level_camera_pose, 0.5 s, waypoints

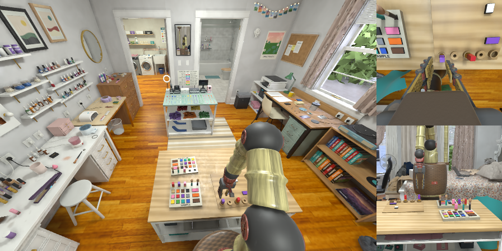R 251 940 411, -1 100 0, 100 1 9, 35. Base. Camera 1092, 0 61 79, 100 0 0
R563735353499600500600501509035 B500500500

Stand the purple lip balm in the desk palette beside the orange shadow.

R566737350500600499600500509035 B501500500
